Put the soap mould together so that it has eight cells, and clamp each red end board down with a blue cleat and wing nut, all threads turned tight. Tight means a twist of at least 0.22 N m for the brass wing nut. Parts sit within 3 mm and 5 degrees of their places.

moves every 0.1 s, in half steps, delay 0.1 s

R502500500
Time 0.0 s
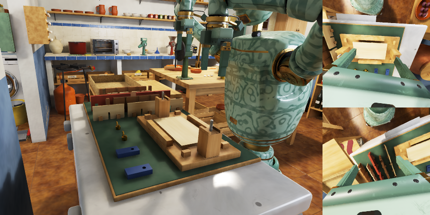C519 R527513503500600500524500403110e532475573 L542525419500600500524500403110e594482368

B502503501
L502498500 B506512505
B510523509
B515532512
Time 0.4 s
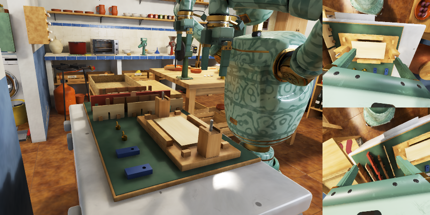C519 R526513497500600499525499403110e530475566 L542525413500600500525500403110e595482362

B518538515
B519542517
R500498500 B519542516
B518539515
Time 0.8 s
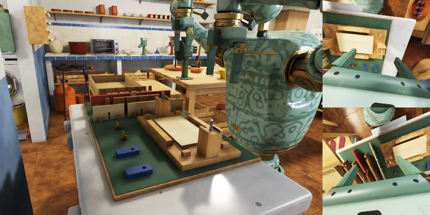C519 R523513475500600500529500404110e525475548 L543525392500600500529500404110e597482347

B515532512
B511522509
B506511505
hold
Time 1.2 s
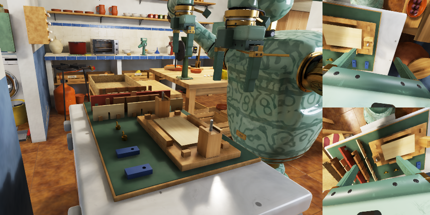C519 R521513457500600500533500405110e520475529 L544525375500600500532501405110e600482330

hold
hold
hold
hold
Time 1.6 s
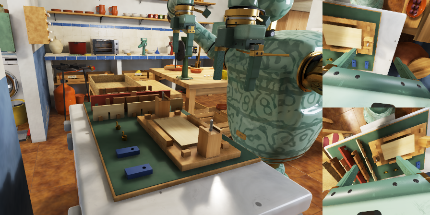C519 R521513457500600500533500405110e520475528 L544525375500600500532500405110e600482329

hold
R501500502500502500460 L502500501500502500478
R495504503500512500460 L501506488500512500500
R488510507500526500460 L502512471500526500500
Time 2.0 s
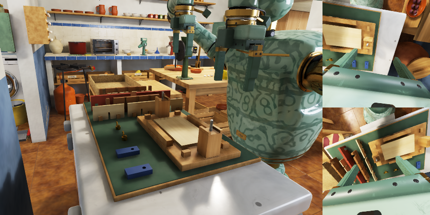C519 R520514458500600500529500404077e520475528 L544526374500600500529500404088e600483329

R478518512500544500463 L502522451500544500500
R470524518500560500500 L502530434500562500500
R465528519500570500500 L503536424500572500500
R465528521500574500500 L504538420500574500500
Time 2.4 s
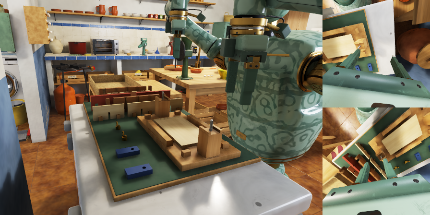C519 R514519461500600500486500401040e518479531 L544532360500600501485501401088e605494322

R465528521501576502500 L504538420498574499500
R464530523502576501500 L504536420498576499500
R463530521500574500500 L504536420498574499500
R463530521499574502500 L503536424499570502500
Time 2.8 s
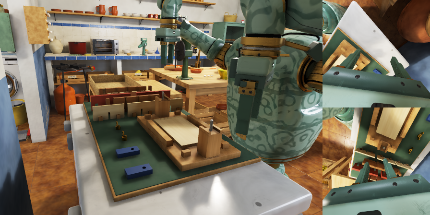C519 R506526466500600500434500425040e517484536 L545540342500600500434501425088e610506318

R465530521499576502500 L503530437499562502500
R464530523500576500500 L504522449498550499500
R462530523500574500500 L502514465498534499500
R463532521500576500500 L500510477500520500500
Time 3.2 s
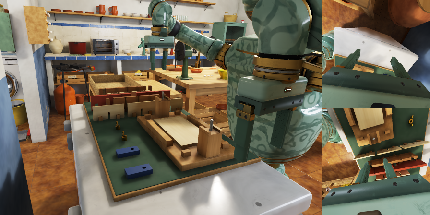C519 R497533471500600500404500473040e515490539 L545546331500600500411500455088e614512317

R463532521502576501500 L501504490500510500500
R463532521501574502500 L501500498
R465534521499576502500
R465534521500576500500
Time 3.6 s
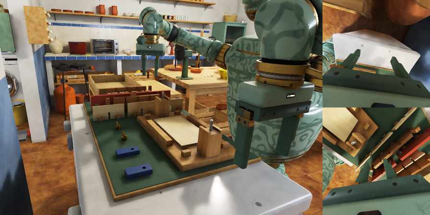C519 R490539475500600500403500524040e514494541 L545547329500600500409500459088e614513317

R462536523500574500500
R463540521499574502500
R465540519499570502500
R470540518500562500500
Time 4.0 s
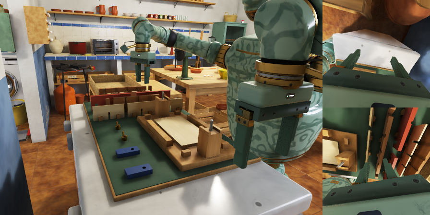C519 R481549480500600500436500577040e513503544 L545547329500600500409500459088e614513317

R480542513500548500500
R485542508502532501500
R495534505500516500500
R499524502
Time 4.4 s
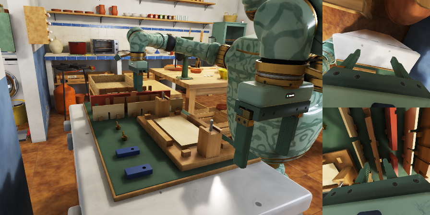C519 R477558482501600500459500591040e512508544 L545547329500600500409500459088e614513317

R502512501499500502500
hold
hold
hold
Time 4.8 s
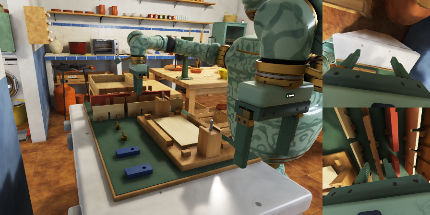C519 R477560482500600500459500591040e512509545 L545547329500600500409500459088e614513317

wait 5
L502498501
hold
hold
R498510501
R498522501502502501500
R498532501
R499538502
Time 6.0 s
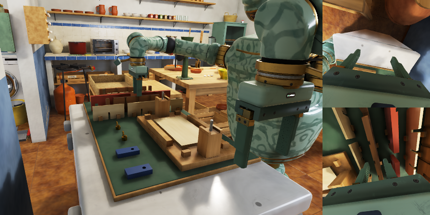C519 R476563482500600501459499591040e512511544 L545547329500600500409500459088e614512317

R501532502
R502520501 L501498502
hold
R500502500
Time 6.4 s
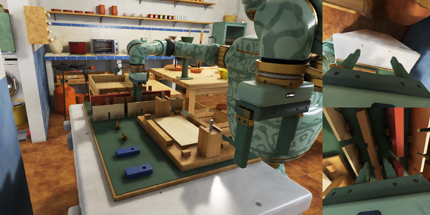C519 R476570482500600501460499591040e512514545 L545547330500600500409500459088e614512317

hold
hold
R502498501500500500460
hold
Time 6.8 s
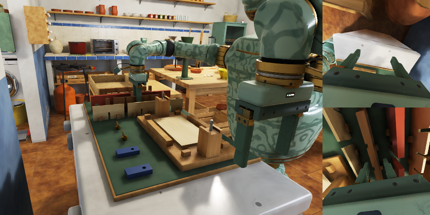C519 R476570482500600501460499591040e512514545 L545547330500600500409500459088e614512317

hold
hold
R500496500
R500478500
